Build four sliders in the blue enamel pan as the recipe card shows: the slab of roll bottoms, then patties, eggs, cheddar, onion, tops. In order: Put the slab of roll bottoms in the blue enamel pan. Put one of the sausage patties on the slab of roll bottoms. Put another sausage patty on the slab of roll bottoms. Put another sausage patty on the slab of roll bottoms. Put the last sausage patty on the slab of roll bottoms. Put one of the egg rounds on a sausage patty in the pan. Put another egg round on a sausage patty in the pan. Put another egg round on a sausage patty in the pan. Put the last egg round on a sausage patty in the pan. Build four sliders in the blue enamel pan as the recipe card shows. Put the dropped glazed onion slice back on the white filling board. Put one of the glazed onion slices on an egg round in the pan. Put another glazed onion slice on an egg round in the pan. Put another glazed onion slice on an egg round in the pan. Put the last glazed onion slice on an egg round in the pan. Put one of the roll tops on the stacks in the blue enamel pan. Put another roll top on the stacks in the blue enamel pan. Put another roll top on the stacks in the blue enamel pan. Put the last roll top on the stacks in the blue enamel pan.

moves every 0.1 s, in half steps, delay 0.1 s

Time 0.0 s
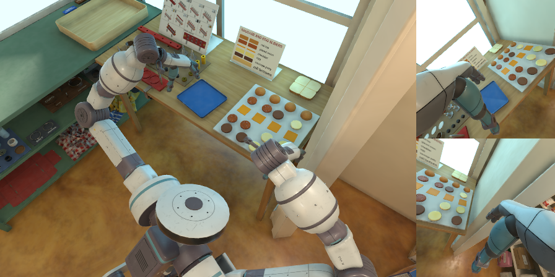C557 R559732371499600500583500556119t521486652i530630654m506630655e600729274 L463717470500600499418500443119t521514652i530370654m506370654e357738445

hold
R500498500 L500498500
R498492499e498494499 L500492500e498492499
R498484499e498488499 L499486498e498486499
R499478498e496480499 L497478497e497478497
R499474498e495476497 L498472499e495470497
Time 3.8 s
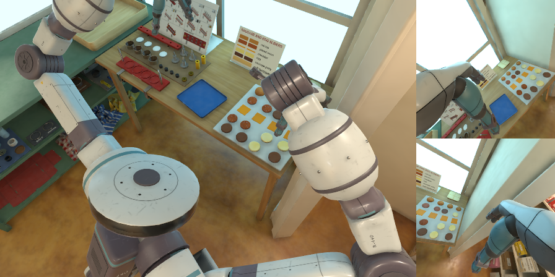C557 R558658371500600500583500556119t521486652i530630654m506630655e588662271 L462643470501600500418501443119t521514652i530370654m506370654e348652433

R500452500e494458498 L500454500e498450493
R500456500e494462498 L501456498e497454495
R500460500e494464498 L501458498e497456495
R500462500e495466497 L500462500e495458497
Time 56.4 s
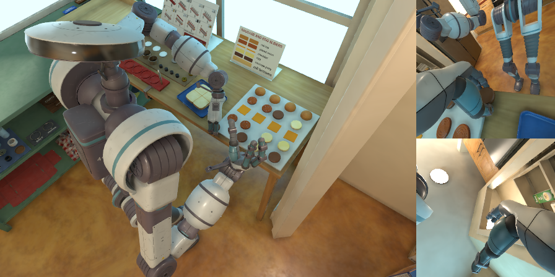C557 R520672367497409541546462419119t521486652i530630654m506630654e442767291 L495782455500600501505499600044t522474654i534410655m509410654e415680536

L496448515t500501500e485468509
L491452543e468466512
L483464572m501500500e447474513
L476480591e437484510
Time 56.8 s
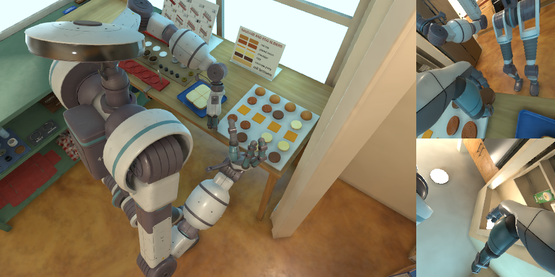C557 R520672366497409541546462419119t521486652i530630654m506630654e442768291 L494774460500600502505498600047t521476653i534409655m508409655e411675538

L474492599e440490509
L476498599e445494506
L478498600e450494503
L478496600500500500500e454490502
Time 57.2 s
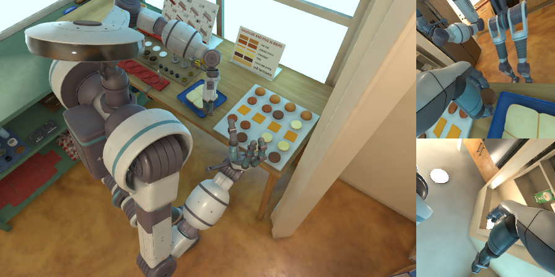C557 R520672367497409541546462420119t521486652i530630654m506630654e442767291 L489771480500600501505499600047t521476654i534409655m509408655e398673540

L474500599m500500499e460492502
L474500599t500499499e465494501
L476496599e471494501
L477498593499500502500e477496500
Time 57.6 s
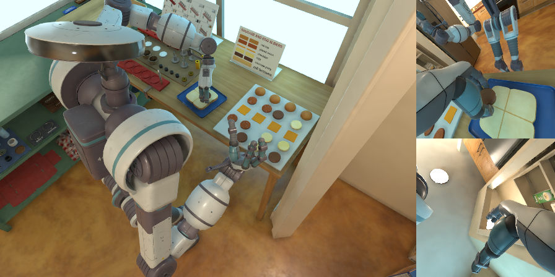C557 R520672367497409541546462419119t521486652i530630654m506630654e442767291 L484770501501600500505500600047t521476653i534409655m509408654e388671540

L480500584t500498500e484498500
L487498565e490496499
L491500541m499501500
L495500519
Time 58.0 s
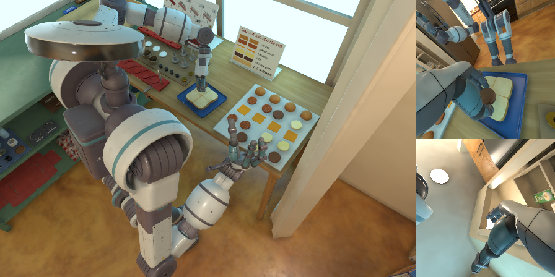C557 R520672367497409541546462419119t521486652i530630654m506630654e442767291 L479770520500600499505501600046t521475653i534409655m509408654e384671540

hold
Li500500499m500501501
hold
hold
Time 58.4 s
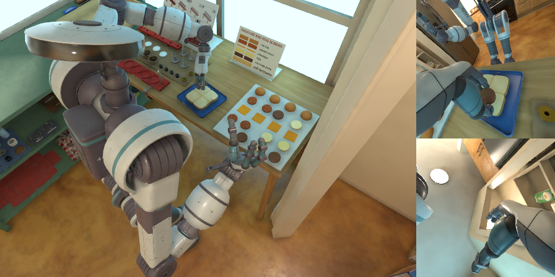C557 R520672367497409541546462419119t521486652i530630654m506630654e442767291 L478770522500600500505500600046t521475653i534409655m509409654e384671540

hold
L500516500
L500532500
L500540500t500500501
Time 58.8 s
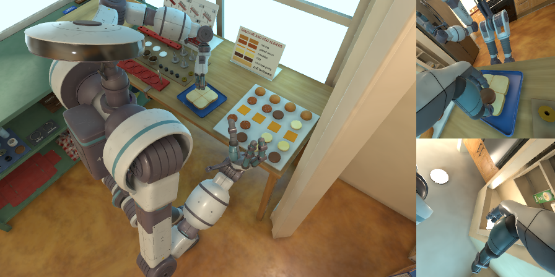C557 R520672367497409541546462419119t521486652i530630654m506630654e442767291 L478772522500600500505500600046t521475653i534408654m509409655e384672540

L502534501m501500499
L502520501
Lt500499500
hold
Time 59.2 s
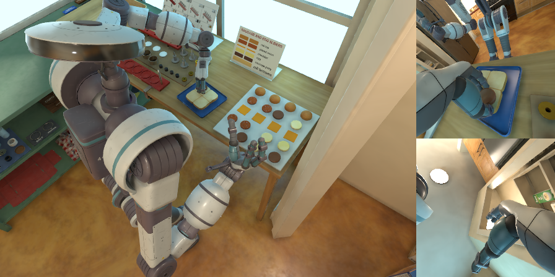C557 R520672367497409541546462419119t521486652i530630654m506630654e442768291 L479778522500600500505500600047t521476654i534408654m510409654e386675540

Lt500499499
hold
Lt500503499i500497500m499496500
Lt500508499i500493500m499492500
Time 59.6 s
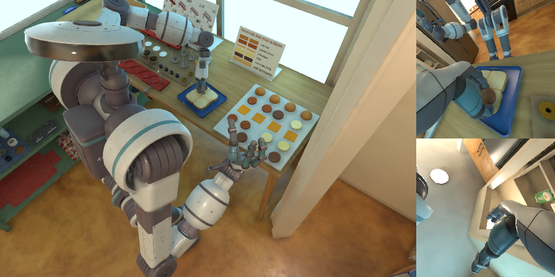C557 R520672367497409541546462419119t521486652i530630654m506630654e442767291 L479778522500600500505500600047t521476653i534408654m510408654e386675540

Lt500510499i500493500m499491500
Lt500506500m500495500
hold
hold
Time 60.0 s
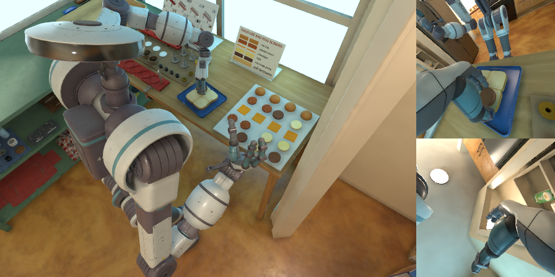C557 R520672367497409541546462419119t521486652i530630654m506630654e442767291 L479778522500600500505500600064t521485653i534401654m509400654e386675540

hold
L501484496t500499500e499486502
L506468487500496500500t500501500i500498500m500499500
L519458466502484501500t500502500i500496500m500498500
L532464440504468501500t500501500i500498500m500499500
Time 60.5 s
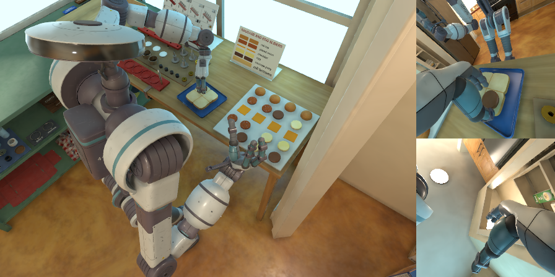C557 R520672367497409541546462419119t521486652i530630654m506630654e443768291 L480773520500600500502500600065t521485653i534400654m509399654e385672540

L544476419505454503500t500504500i500496500m500496500e496484501
L551490408507444504500t500501500i500499500m500499500e506484502
L552498404508442502500t500504500i500496500m500496500e514484502
L550502406506442500500t500501500i500500501m500499500e524482502
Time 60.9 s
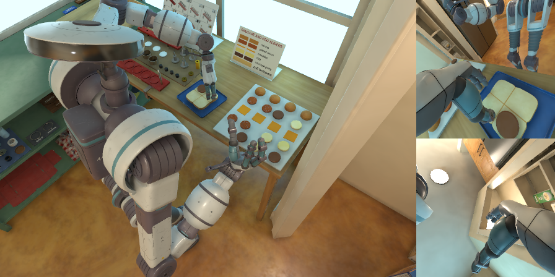C557 R520672367497409541546462419119t521486652i530630654m506630654e442767291 L490769500495600506463493593071t521487653i534396654m509396654e386668540

L548498413506448500500t500504500i500496500m500496500e537468501
L541498422504454499500t500506500i500494500m500494500e548466500
L540498428504456499500t500501500i500499500m500499500
L537502429503458503500t500503500i500498500m500498500e552490497
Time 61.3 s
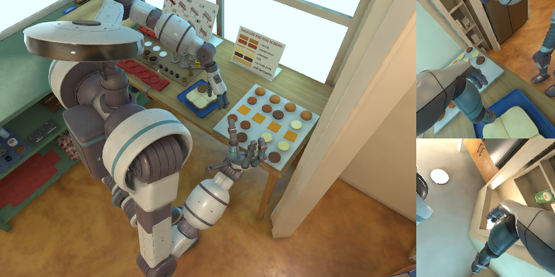C557 R520672367497409541546462419119t521486652i530630654m506630654e442767291 L499769485492599508436488576080t521492653i534391654m509391654e393663540

L539498432503458503500t500505500i500496500m500496500e545520495
L540500428503456503500t500502500i500498500m500498500e539554494
L544504421503452505500t500504500i500496500m500496500e542588490
L551500416503446505500t500501500i500499500m500499500e553602481
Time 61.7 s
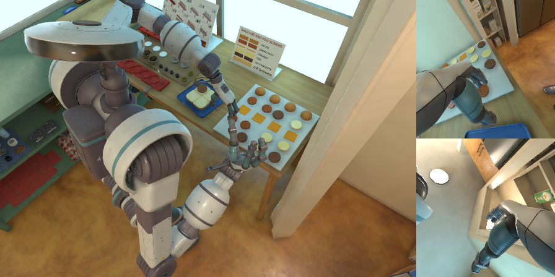C557 R520672367497409541546462419119t521486652i530630654m506630654e442767291 L507769470485599507416484551085t521495653i534389654m509389654e404666540

L555498411503442505500t500504500i500496500m500496500e576588472
L555498409505440505500t500501500i500499500m500499500
L553500409505442505500t500504500i500496500m500496500
L549500418505448505500t500501500i500499500m500499500
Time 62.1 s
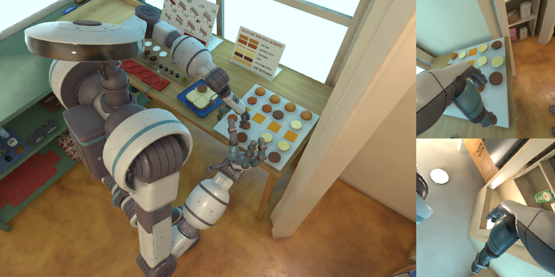C557 R520672367497409541546462419119t521486652i530630654m506630654e442768291 L518769451478598501403478512091t521498653i534386655m509386654e420684534

L537502439503462503500t500504500i500496500m500496500e583532460
L523502461504476501500t500506500i500494500m500494500e555518471
L509500480502488501500t500508500i500492500m500492500e527508484
Li500495500
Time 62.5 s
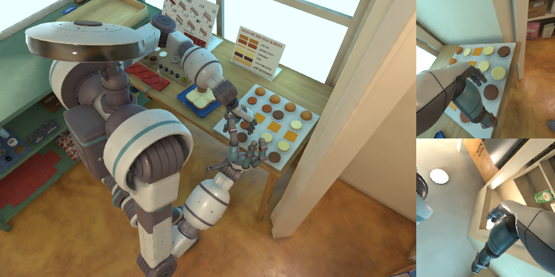C557 R520672366497409541546462419119t521486652i530630654m506630654e442768291 L524769439476597497404476487102t521503653i534380655m509381654e437691526

L500502500
hold
hold
L500502500
L502516501
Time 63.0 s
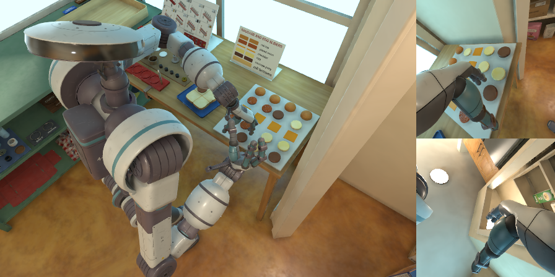C557 R520672367497409541546462419119t521486652i530630654m506630654e442767291 L525769438476597497404476486110t521508653i534377655m509377654e438691526

L502532501
L499540498500498500500
L495534497500496500500
L487520494
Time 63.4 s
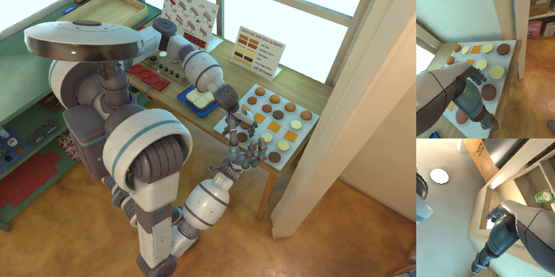C557 R520672367497409541546462419119t521486652i530630654m506630654e442767291 L525774438476597497404476486110t521508653i534377655m509377654e438695524

L481506495501502498500
L480500499501516498500e489486511
L483500502500530500500
L488500507500536500500
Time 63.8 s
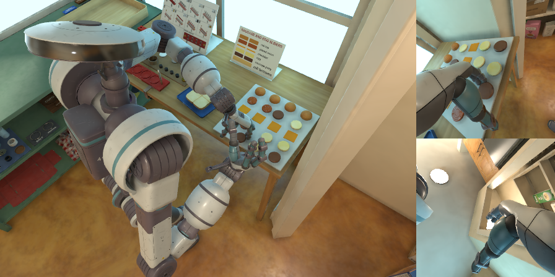C557 R520672367497409541546462419119t521486652i530630654m506630654e442767291 L521777437476597498403476489110t521508653i534377655m509377654e436696525

L489500510500538500500
L487500511499538502500
L485500510498536501500e486470513
L484498512498536499500e486468515
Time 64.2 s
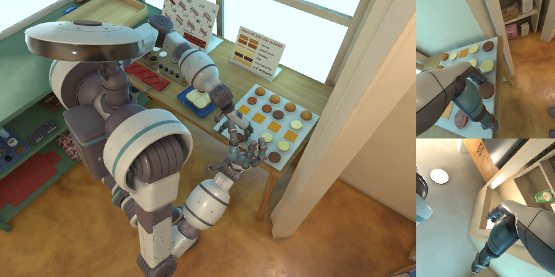C557 R520672367497409541546462419119t521486652i530630654m506630654e443768291 L518777439476597505404476516110t521508653i534377655m509377654e433691528

L483498516498536499500e484470512
L481502518499536502500e484474512
L477498523500534500500e480470513
L468500529500526500500e466474518
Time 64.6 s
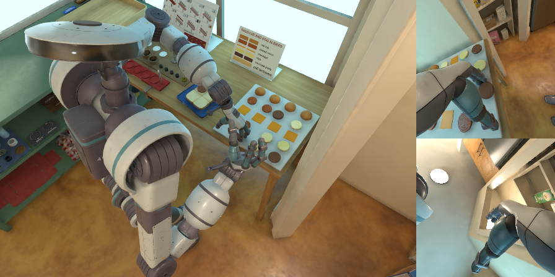C557 R520672367497409541546462419119t521486652i530630654m506630654e442767291 L514777443479597512414476544110t521508653i534377655m509377654e429683532

L458500534e451482520
L450500534499492502500
L448500532499474502500
L455500523500466500500
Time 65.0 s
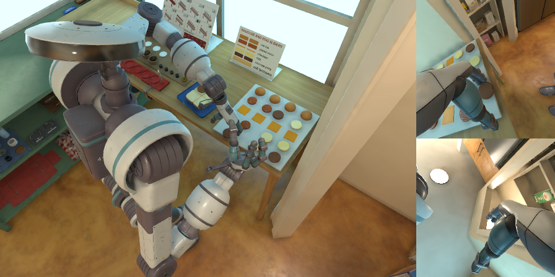C557 R520672367497409541546462419119t521486652i530630654m506630654e442767291 L506777449480597513416476549110t521508653i534377655m509377654e420681535

L461500515500468500500
L459500514499476502500
L455502515499482502500
L459500514500488500500
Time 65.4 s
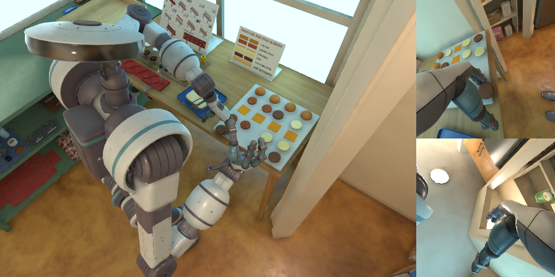C557 R520672367497409541546462419119t521486652i530630654m506630654e443767291 L497777453477597507408476530110t521508653i534377655m509377654e408684537

L466500510500492500500e468496504
L482500504
L496500501502498501500
hold
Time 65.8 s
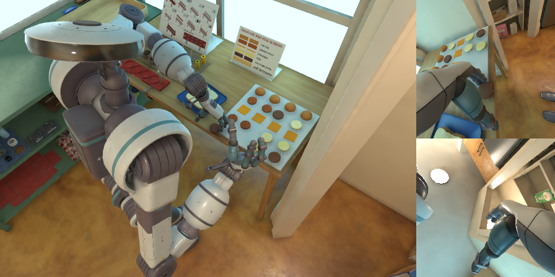C557 R520672367497409541546462419119t521486652i530630654m506630654e442768291 L490777455477597506406476523110t521508653i534377655m509377654e400684538

hold
L510500503500510500500t501498500i500502500m500502500
L519498505498522499500t501495501
L519498505497538497500t501487502i500506501m500506500
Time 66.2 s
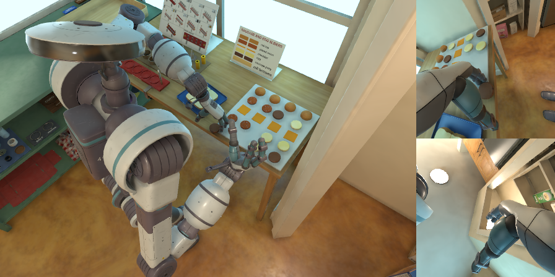C557 R520672367497409541546462419119t521486652i530630654m506630654e443768291 L491777456477597507406476525110t521507653i534377655m509377654e401684538

L514500504496550493500t500497500i500502500m500503500
L508504500494558490500t500498499i500504499m500505500e511464505
L506504500492562490500t499500499i500504499m500505500
L508504500492562492500t500497500i500504500m500505500
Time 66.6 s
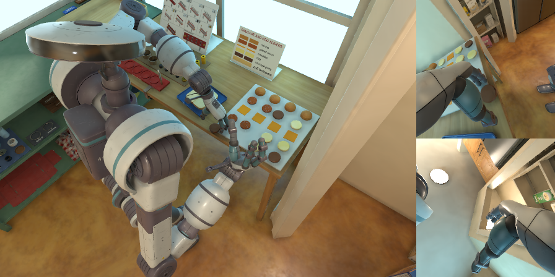C557 R520672367497409541546462419119t521486652i530630654m506630654e442768291 L494777456486598512423482561097t522500653i534383654m509383654e404676539

L506506500491560494500t500495500i500506500m500505500e535458499
L507506498489558495500t500495500i500506500m500505500
L507504498489556495500t500496500i500505500m500505500e520510495
L503508497488558497500t500496500i500506500m500505500e510546494
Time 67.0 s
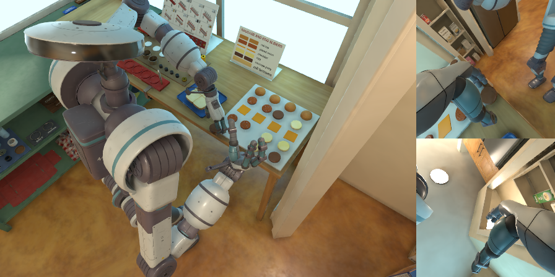C557 R520672367497409541546462419119t521486652i530630654m506630654e442767291 L496778456496600509456490589085t522495653i534390654m509389654e410672538

L501506498490562499500t500496500i500506500m500505500
L501506498492556500500t500496500i500506500m500505500
L503508497494544500500t500496500i500504500m500505500
L501514496496528501500t500496500i500503500m500504500
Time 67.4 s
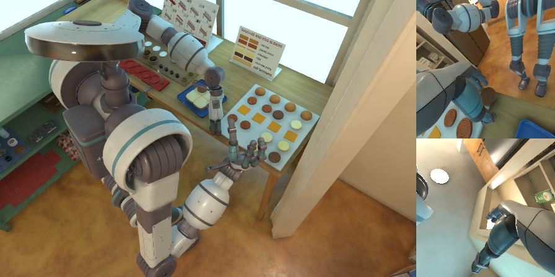C557 R520672367497409541546462419119t521486652i530630654m506630654e442768291 L496779456500600503492497600076t522491653i534396654m509394654e413678537

L501522498498514499500t500496500
L500522500t500499500m500501500
L499514502t500495500i500503500m500503500
L500502500502498501500t500498500i500500501m500501500
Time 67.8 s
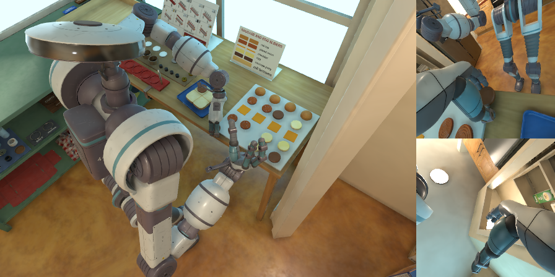C557 R520672367497409541546462419119t521486652i530630654m506630654e442768291 L497784455501600501506499600068t522487653i534399654m509398654e416683535

Lt500497500i500501500m500502500
Lt500501500i500499500m500499500
L500500500t500498500i500504500m500503500
Lt500494500i500507500m500506500
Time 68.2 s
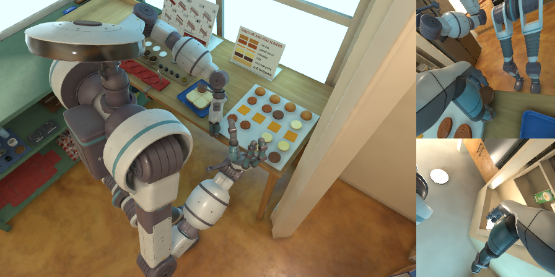C557 R520672367497409541546462419119t521486652i530630654m506630654e442768291 L496784455500600502505498600065t522485653i534400655m509400654e416683535

L498500501t500491500i500505500m500510500
Lt500496500i500505500m500505500
Lt500496500i500505500m500505500
Lt500497500
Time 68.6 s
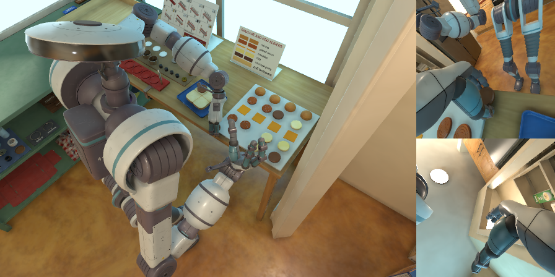C557 R520672367497409541546462419119t521486652i530630654m506630654e442768291 L496784455500600502505498600051t522478653i534406655m509408654e416683536

Lt500496500
Lt500499500
Lt500498500i500502500m500502500
Li500503500
Lt500497500
Lt500497499m500503499
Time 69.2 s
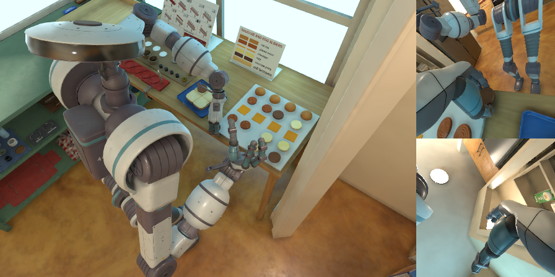C557 R520672367497409541546462419119t521486652i530630654m506630654e442768291 L496784455500600502505498600045t522476654i534411655m509410655e416683536

hold
L500496500
L500484500t500499500i500500499m500501500e501486502
L499464504t499500500i500498500m500498500e497474505
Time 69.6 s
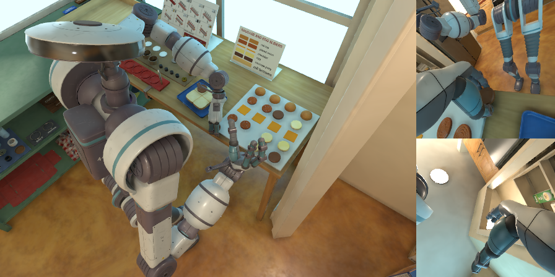C557 R520672367497409541546462419119t521486652i530630654m506630654e442768291 L496784455500600502505498600043t522475653i534412655m509411654e416683536

L496444507t500501500i500497500e485466509
L486440523i500497500m500497500e468466512
L469450554e440470515
L456468581e420478514
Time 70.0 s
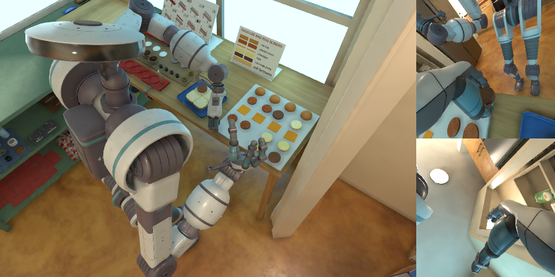C557 R520672366497409541546462419119t521486652i530630654m506630654e443768291 L495773457501600502505498600047t521476653i534409655m509408654e413676537

L448486594498500501500t500499500m500501500e413484510
L447498598i500501500e416490507
L447502598e418492505
L447502598e423490502
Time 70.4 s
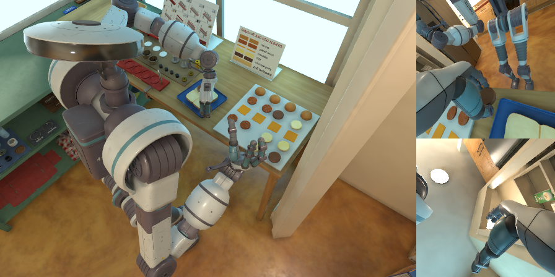C557 R520672367497409541546462420119t521486652i530630654m506630654e442767291 L483769479501600500505500600048t521476653i534408654m509408655e390672540

L447500600t500498500e428490498
L447500598499500502500e435490495
L451500592e443490495
L457504578e455494497
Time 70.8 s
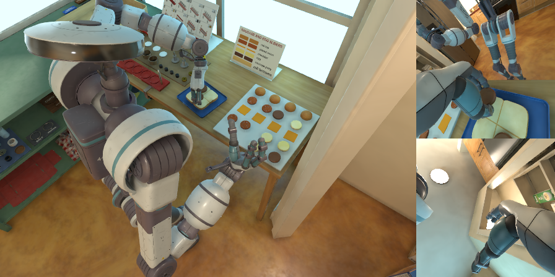C557 R520672367497409541546462419119t521486652i530630654m506630654e443767291 L473769497501600500505500600047t522476653i534408654m509408655e378670539

L471504556e472496497
L485506533t499499501e486498498
L494504515i499501500e496498499
hold
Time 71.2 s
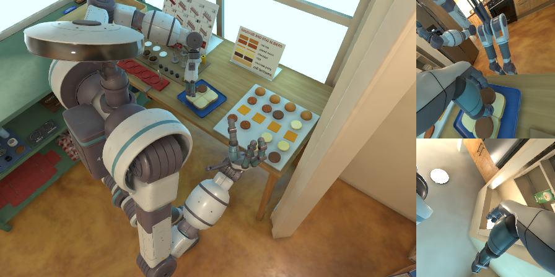C557 R520672367497409541546462419119t521486652i530630654m506630654e442767291 L466770510500600499505501600047t521476654i534408654m509408655e371670539

Lt500499500
L501500498500500500500t500499499
hold
hold
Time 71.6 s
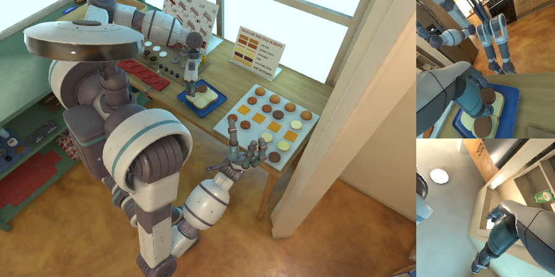C557 R520672367497409541546462419119t521486652i530630654m506630654e442767291 L466770510500600500505500600046t521475654i533409655m509408655e371669539

L500510500
L500526500t501499500i501500501
L500536500m500501500
L502536501500498500500i501501500
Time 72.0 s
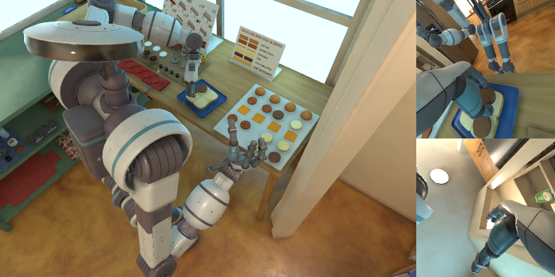C557 R520672367497409541546462419119t521486652i530630654m506630654e442767291 L466773510500600500505500600047t521475653i534408655m509408655e372672539

L502526501
hold
hold
hold
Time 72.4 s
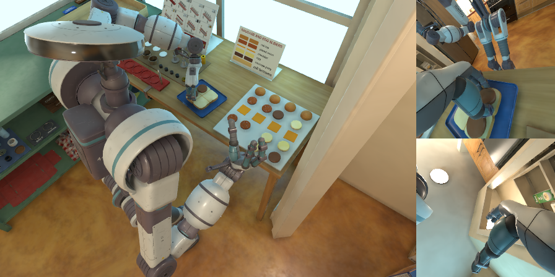C557 R520672367497409541546462419119t521486652i530630654m506630654e442767291 L466778510500600500504500600046t522475653i534409655m509409655e373673538

Lt500499499i499500499
Lt500501499i499498499m501499499
Lt500505500i499494500m501495500
Lt500509500i500490500m501490500
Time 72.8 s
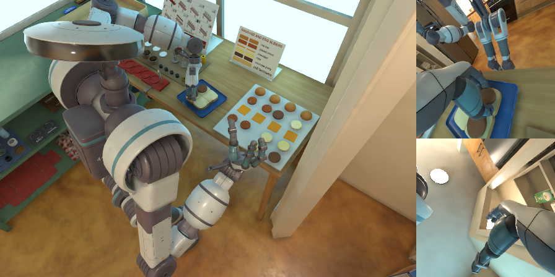C557 R520672367497409541546462419119t521486652i530630654m506630654e442767291 L466778510500600500504500600046t522475653i534409654m509409654e373673538

Lt500509500i500493500m500492500
Lt500505500m499496500
Lt500501500
hold
